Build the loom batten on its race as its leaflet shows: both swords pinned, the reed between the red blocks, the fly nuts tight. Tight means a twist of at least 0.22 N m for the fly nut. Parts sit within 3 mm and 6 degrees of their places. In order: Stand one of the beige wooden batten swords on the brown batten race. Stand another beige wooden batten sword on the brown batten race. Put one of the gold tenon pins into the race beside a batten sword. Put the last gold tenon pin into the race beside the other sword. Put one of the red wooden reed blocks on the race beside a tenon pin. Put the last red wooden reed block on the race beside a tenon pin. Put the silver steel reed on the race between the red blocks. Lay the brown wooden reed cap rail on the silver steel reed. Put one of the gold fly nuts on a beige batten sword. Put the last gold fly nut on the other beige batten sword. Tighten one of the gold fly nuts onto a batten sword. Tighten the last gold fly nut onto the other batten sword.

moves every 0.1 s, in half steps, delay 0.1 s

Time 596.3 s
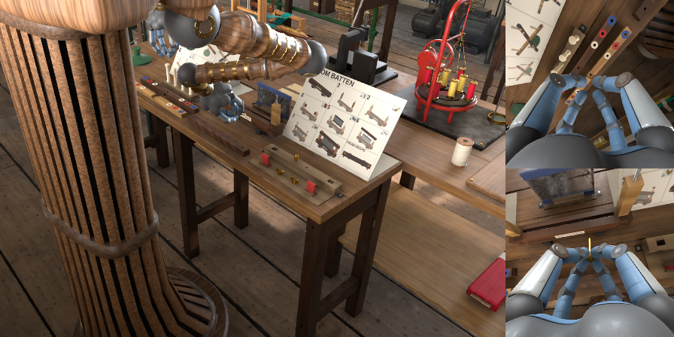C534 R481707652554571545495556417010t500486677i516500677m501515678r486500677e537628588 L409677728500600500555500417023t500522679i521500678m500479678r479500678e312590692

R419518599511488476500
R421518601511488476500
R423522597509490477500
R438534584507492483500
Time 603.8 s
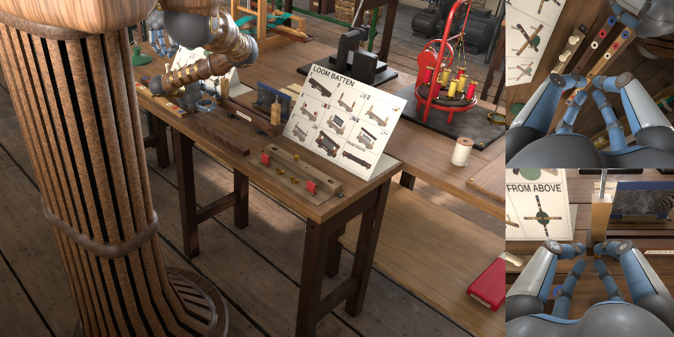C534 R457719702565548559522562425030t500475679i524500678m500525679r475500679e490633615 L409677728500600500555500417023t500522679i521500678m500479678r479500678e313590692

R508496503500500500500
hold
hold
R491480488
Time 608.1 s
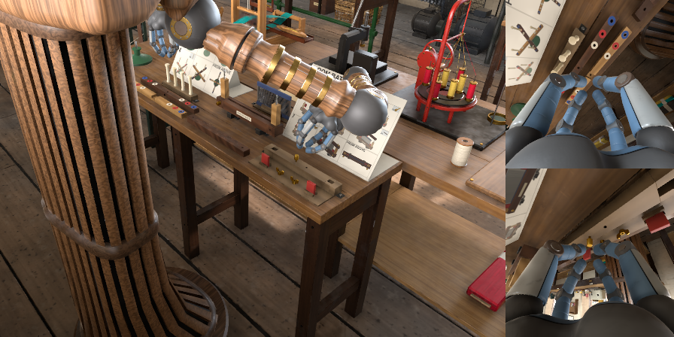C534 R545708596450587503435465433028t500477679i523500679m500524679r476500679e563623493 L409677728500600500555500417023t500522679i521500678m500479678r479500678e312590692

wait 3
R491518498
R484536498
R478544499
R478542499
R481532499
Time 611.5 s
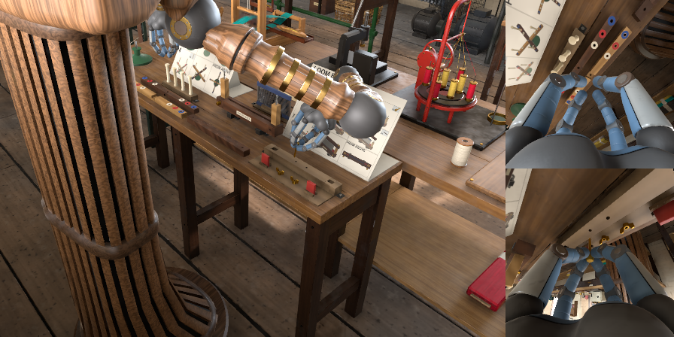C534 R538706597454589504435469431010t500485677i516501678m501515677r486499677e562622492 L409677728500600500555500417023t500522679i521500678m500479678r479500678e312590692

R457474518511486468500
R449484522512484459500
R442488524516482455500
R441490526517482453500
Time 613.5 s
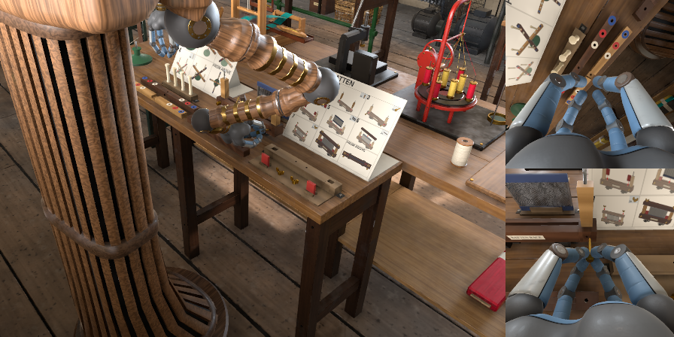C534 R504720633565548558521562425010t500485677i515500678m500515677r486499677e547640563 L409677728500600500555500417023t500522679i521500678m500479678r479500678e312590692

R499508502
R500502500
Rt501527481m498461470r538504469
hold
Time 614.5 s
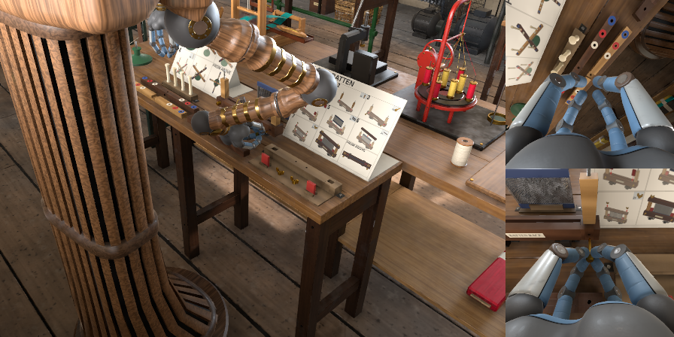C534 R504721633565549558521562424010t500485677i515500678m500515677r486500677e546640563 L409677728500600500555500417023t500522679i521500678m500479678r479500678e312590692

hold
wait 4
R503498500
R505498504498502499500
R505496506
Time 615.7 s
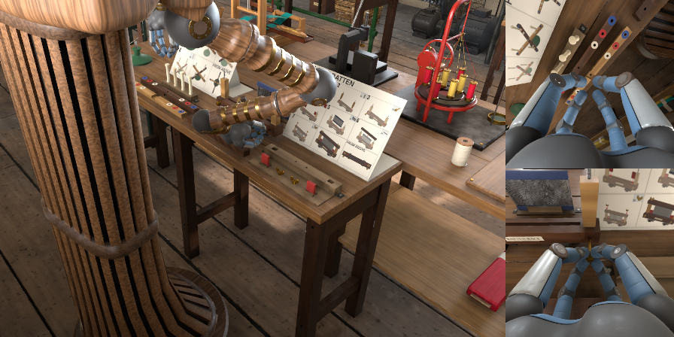C534 R506721636566548557521562424010t500485677i515500678m500515677r486500677e546640564 L409677728500600500555500417023t500522679i521500678m500479678r479500678e312590692

R504498501
Re501504496
hold
hold
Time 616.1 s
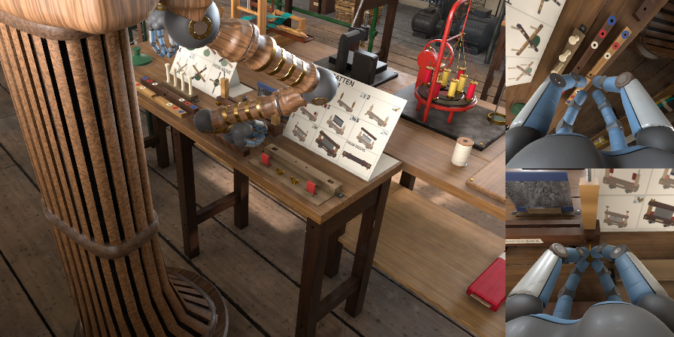C534 R507721636566548557520561424010t500485677i515500678m500515677r486500677e547640563 L409677728500600500555500417023t500522679i521500678m500479678r479500678e312590692

R503500500t501527481i458495464m498462470
R504502501t501527481
R506504502506500495500t501527481
R508508503509500492500t501527481
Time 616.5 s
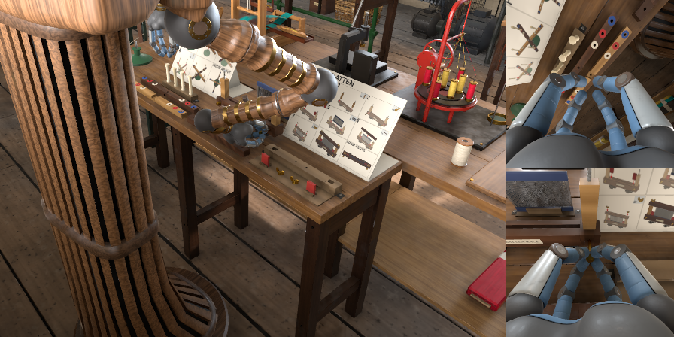C534 R507721637566548557520562424010t500485677i515500678m500515677r486500677e547640563 L409677728500600500555500417023t500522679i521500678m500479678r479500678e312590692

R508508506509500492500t501527481e488514499
R513504509506500492500t501527481e493516490
R518502513505500494500t501527482e496514485
R518502513506500495500t501527482e498512486
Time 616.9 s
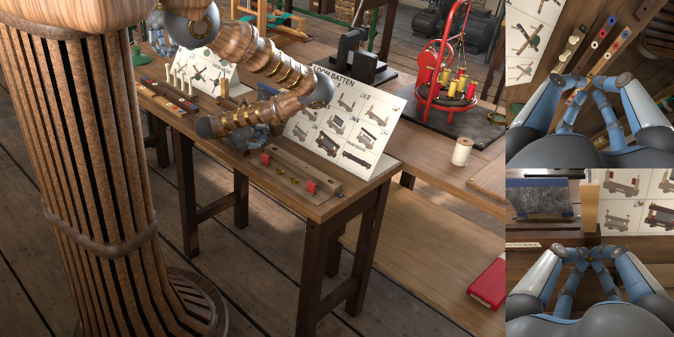C534 R510723639570540560525564428010t500485677i515500678m500515677r486500677e544644562 L409677728500600500555500417023t500522679i521500678m500479678r479500678e312590692

R512500507t501527482e499506492
Rt501527481m498462471e501502498
Rt501527481
Rt501527481
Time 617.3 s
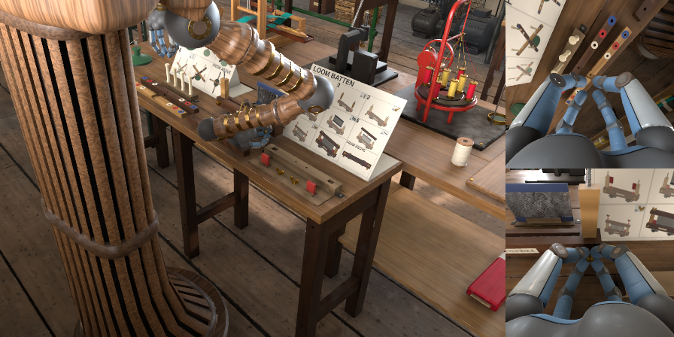C534 R512723641570538560526566429010t500485678i515500678m501515677r486500677e544645561 L409677728500600500555500417023t500522679i521500678m500479678r479500678e312590692

Rt501521487i467497475m498470480r530503478
Rt500507496i487498493m499489494r511501494
Rt500499500i501500500m500501500r499500500
Rt500499500
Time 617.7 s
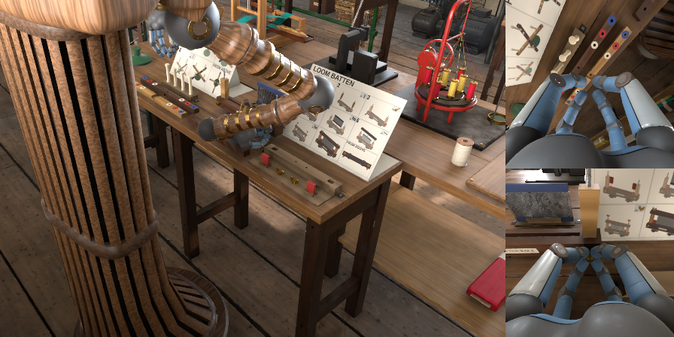C534 R512723641570538561526566429012t500484678i516500678m500516678r485500678e544645561 L409677728500600500555500417023t500522679i521500678m500479678r479500678e312590692

Rt500499499i501500499m500501499r499500499
Rt500498499i501500499m500501499r499500499
Rt500497499i503500499m500503499r497500499
Rt500497500
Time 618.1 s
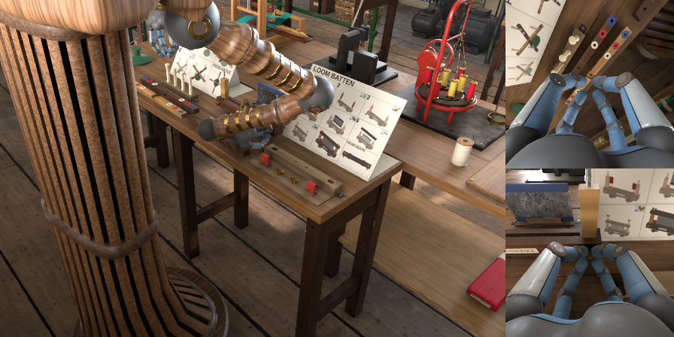C534 R512723641570538561526566429017t500482677i518500678m501518678r483500678e544645561 L409677728500600500555500417023t500522679i521500678m500479678r479500678e312590692

R500498497i503500500m500503500r496500500
R493498492495500504500t500496501i504500501m500504501r495500501
R488498486491500508500t500496501i504500501m500504501r495500501
R486494485489500512500
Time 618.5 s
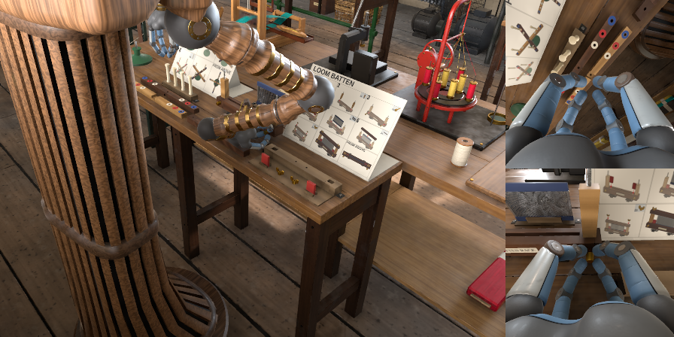C534 R511723640569541560525564428025t500477678i522500678m501522678r478500678e545644560 L409677728500600500555500417023t500522679i521500678m500479678r479500678e312590692

R485490487491500513500i502500501m499502501r498500501
R483480503
R479474519t500499500
R485480517m500501500
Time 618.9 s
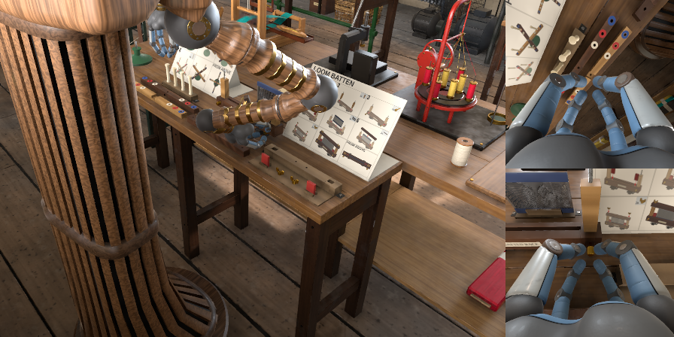C534 R507720640566548557520562424029t500475678i525500679m500525679r475499679e546643561 L409677728500600500555500417023t500522679i521500678m500479678r479500678e312590692

R497492508
R508498503500500500500
R512500504
R512500507
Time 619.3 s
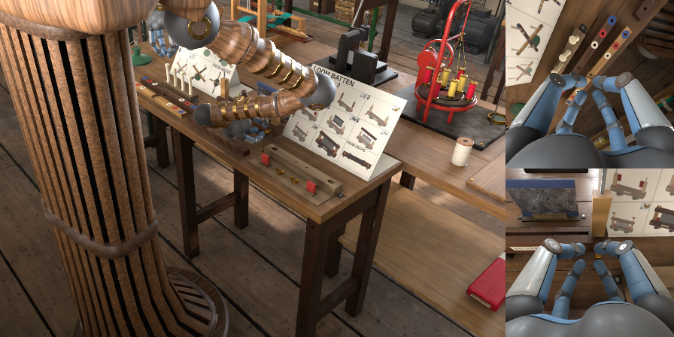C534 R507719642567548557520562424031t500475678i525500679m500525679r475499679e546642561 L409677728500600500555500417023t500522679i521500678m500479678r479500678e312590692

R511498508
R511498508
R510498507
R506498502
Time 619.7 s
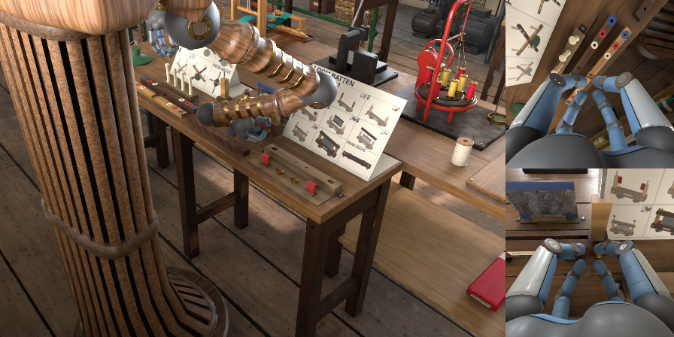C534 R509719644566548557520562424031t500475678i525500679m500525679r475499679e546641562 L409677728500600500555500417023t500522679i521500678m500479678r479500678e312590692

hold
hold
R496480492m501499501
R485458477500500503500
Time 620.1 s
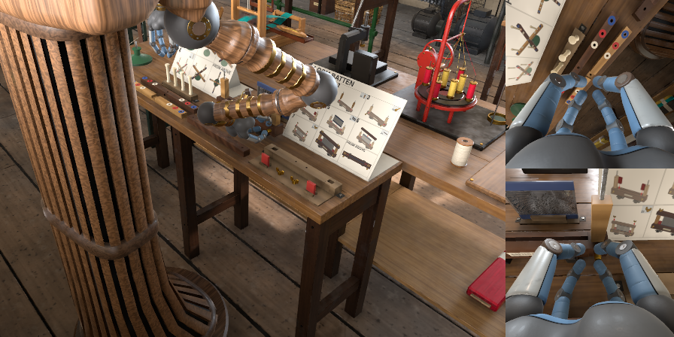C534 R509718644567549557520562424031t500475678i525500679m499526679r475500679e547641562 L409677728500600500555500417023t500522679i521500678m500479678r479500678e312590692

R478444452499506514500e518494466
R478436429497514528500e525500439
R483438415494518538500e529502417
R488442412495522544500
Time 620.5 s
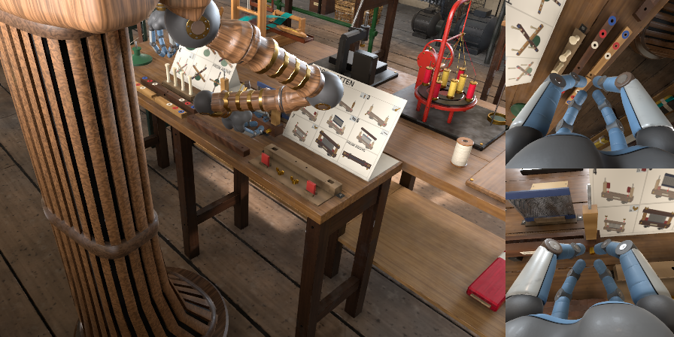C534 R505708636563557553509562422031t500475678i525500679m500525679r475500679e551640554 L409677728500600500555500417023t500522679i521500678m500479678r479500678e312590692

R490448413495522544500
R492454420495520541500
R493464438496516532500
R496476458497512520500
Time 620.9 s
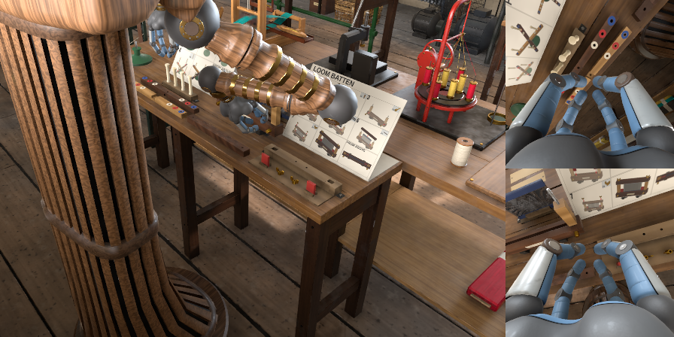C534 R502697617549577542478557421031t500475678i525500679m500525679r475500679e556640533 L409677728500600500555500417023t500522679i521500678m500479678r479500678e312590692

R499488477497506510500
hold
R500500497
hold
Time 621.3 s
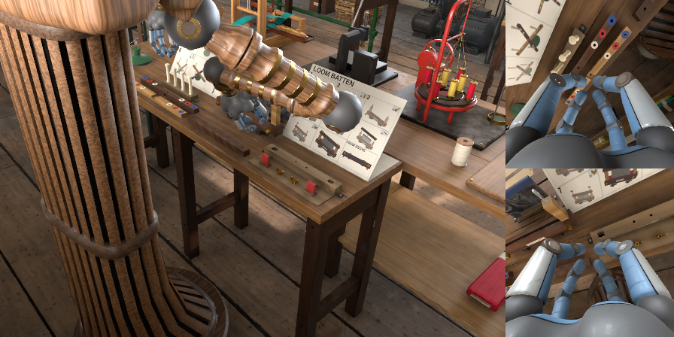C534 R501694611543582539469553421031t500475678i525500679m500525679r475500679e557640525 L409677728500600500555500417023t500522679i521500678m500479678r479500678e312590692

hold
hold
Rt500496502i506500502m500504501r494501502
Rt500476507i531500508m500525506r468501508
Rt500445508i575500503m500555507r419500502
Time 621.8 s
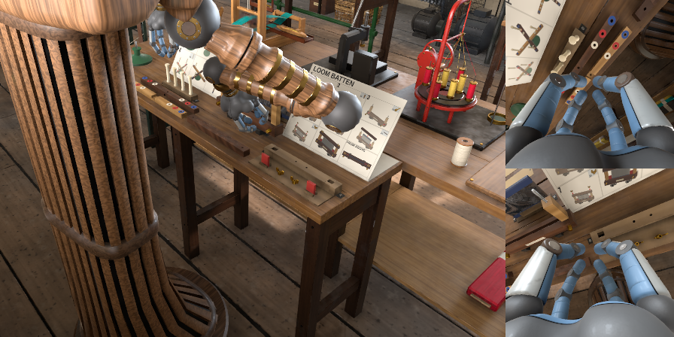C534 R501694611543582538469553421036t500471680i529500680m500528680r471500680e557640526 L409677728500600500555500417023t500522679i521500678m500479678r479500678e312590692

Rt500431500i594500488m500571500r401500484
Rt500444493i576500479m500559493r416500470
Rt500470492i550500474
Ri523500484r480500485
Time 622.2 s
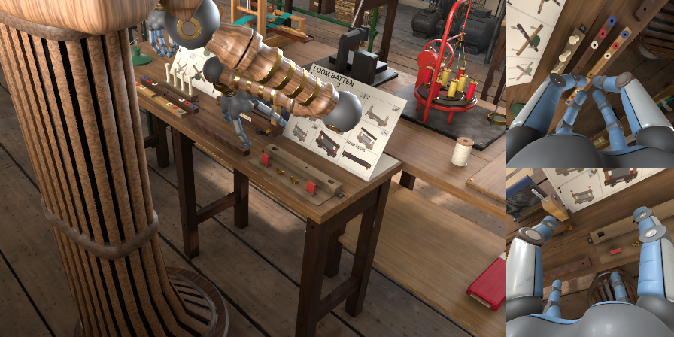C534 R501694611543582538469553421174t500402683i620500676m500596684r374500672e557640526 L409677728500600500555500417023t500522679i521500678m500479678r479500678e312590692

Ri514500489
hold
R508500489498502503500t500511500m500496500e499502482
R523502472496506509500t500513500m500490500
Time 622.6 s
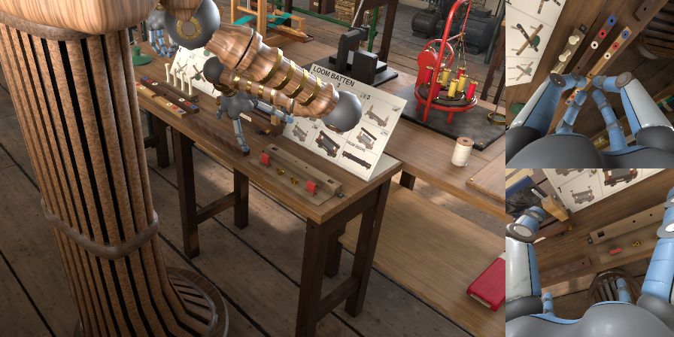C534 R502694611543582538469553421195t500391679i646500657m500609679r355500657e557640524 L409677728500600500555500417023t500522679i521500678m500479678r479500678e312590692

R544504450493512517500t500511499m500489499
R564506430488516523500t500506499m500490499e511464384
R575508419484520528500t500505500m500489500e506458363
R581508411483522530500t500505500m500488500e496450360
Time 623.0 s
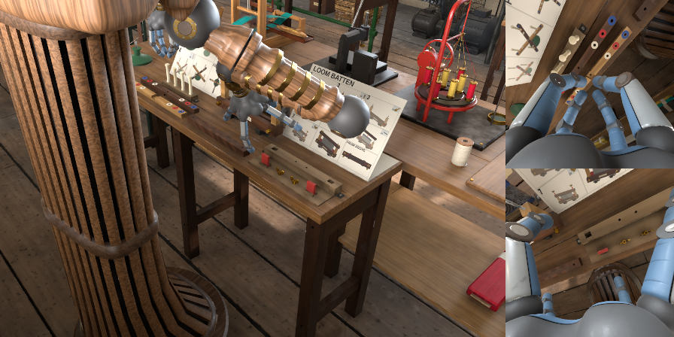C534 R510696602536588530457544421171t500405679i646500657m500596679r354500657e559636508 L409677728500600500555500417023t500522679i521500678m500479678r479500678e312590692

R585508408480522530500t500506500m500488500e490444366
R586508407479522532500t500507500m500489500e484442377
R587514405481522533500t500507500m500488500e476446391
R586526407483522530500t500507500m500488500e472456407
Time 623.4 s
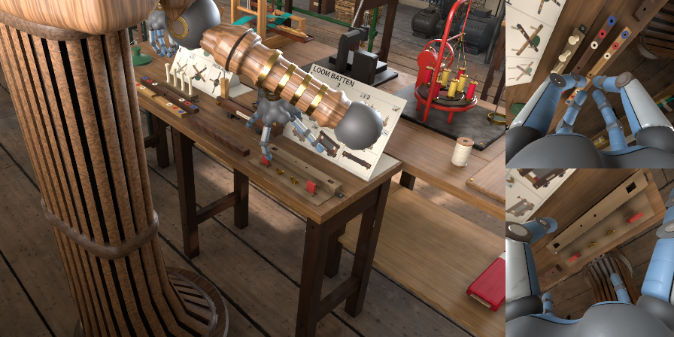C534 R528698582518598512437521425149t500413679i646500657m500582679r354500657e557624478 L409677728500600500555500417023t500522679i521500678m500479678r479500678e312590692

R578536414485518524500t500508500m500488500e472470430
R561548431491510513500t500508500m500488500
R544552450495504506500t500508500m500488500
R525542469t500508500m500488500
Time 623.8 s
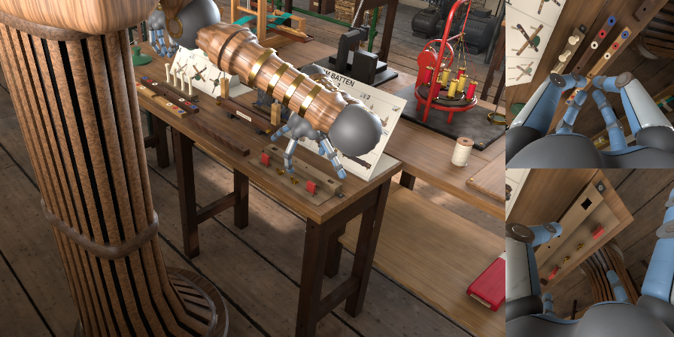C534 R545708562500600501426501433121t500424679i646500657m500565679r354500657e549617459 L409677728500600500555500417023t500522679i521500678m500479678r479500678e312590692

R513526482t500509500m500488500
R506514489t500512500m500488500
R502506494t500512500m500488500
Rt500512500m500488500
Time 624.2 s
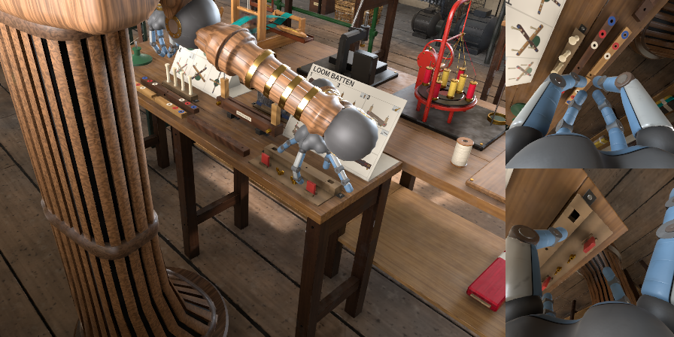C534 R548713559500600500426500433094t500437679i646500657m500551679r354500657e548617458 L409677728500600500555500417023t500522679i521500678m500479678r479500678e313590692

Rt500512500m500488500
Rt500512500m500487500
Rt500512500m500487500
Rt500512500m500487500
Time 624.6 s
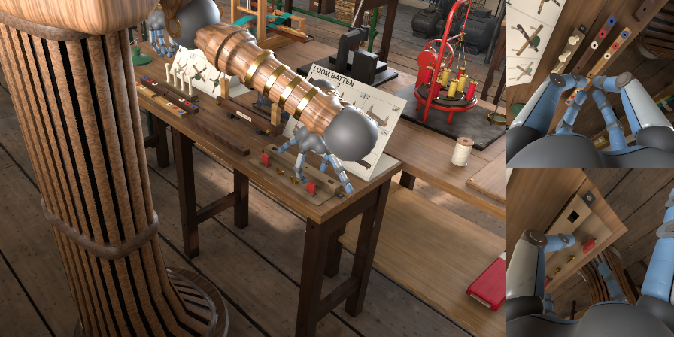C534 R548713559500600500426500433067t500451679i646500657m500538679r354500657e548617458 L409677728500600500555500417023t500522679i521500678m500479678r479500678e313590692

Rt500512500m500494499
R497500500t500512500m500494499
Rt500512500
Rt500504498i499500501m500493497r500500501
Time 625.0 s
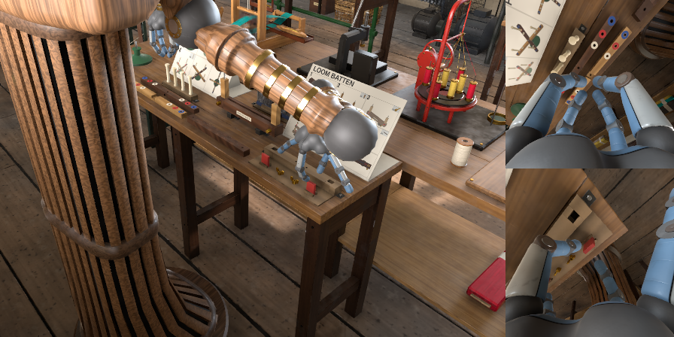C534 R548713559500600500426500433038t500468679i646500657m500526679r354500657e548618458 L409677728500600500555500417023t500522679i521500678m500479678r479500678e313590692

Rt500501500m500500501
Rt500504500m500500501r500500501
Rt500511495i498500502m500487493r503500502
R500514500t500501500i499500501m500499500r501500501
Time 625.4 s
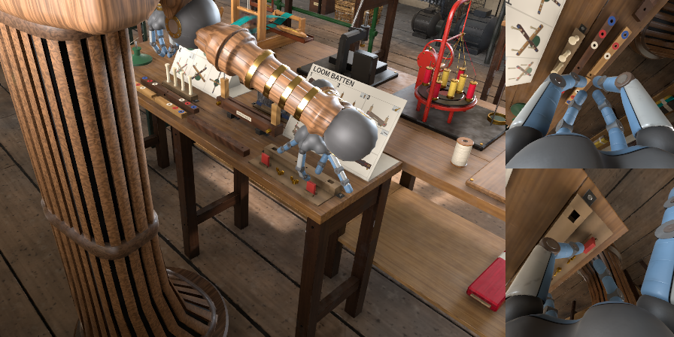C534 R548713559500600500426500433029t500474678i646500658m500523679r354500658e548618458 L409677728500600500555500417023t500522679i521500678m500479678r479500678e313590692

R500536500t500500501i500500499m500499499r499500499
R500542500503502500500t500507497i498500502m500490495r499500499
R500536497t500500501i502500498m500505502r497500497
R500524497i505500496r496500496
